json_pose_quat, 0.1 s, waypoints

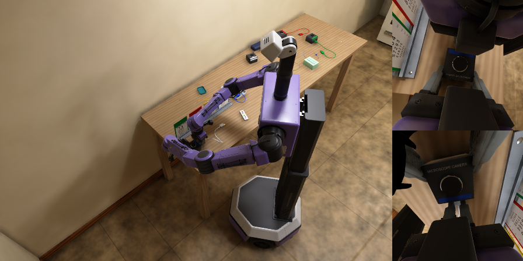R 448 -35 26, -10 -13 -99, 78 -63 0, 15. L 504 31 30, -38 -47 -80, -78 63 0, 65. Base. Camera 149 1069 1523, 18 -61 -77, -98 -20 -7
{"right": {"position": [0.448, -0.035, 0.026], "rotation": [0.035, 0.900, 0.429, -0.073], "gripper": 0.015}, "left": {"position": [0.504, 0.031, 0.030], "rotation": [0.287, 0.409, -0.855, 0.137], "gripper": 0.065}, "base": [0.000, 0.000, 0.000]}

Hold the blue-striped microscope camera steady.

{"right": {"position": [0.456, -0.026, 0.027], "rotation": [0.028, 0.902, 0.426, -0.064], "gripper": 0.000}, "left": {"position": [0.497, 0.023, 0.028], "rotation": [0.291, 0.406, -0.855, 0.138], "gripper": 0.055}, "base": [0.000, 0.000, 0.001]}
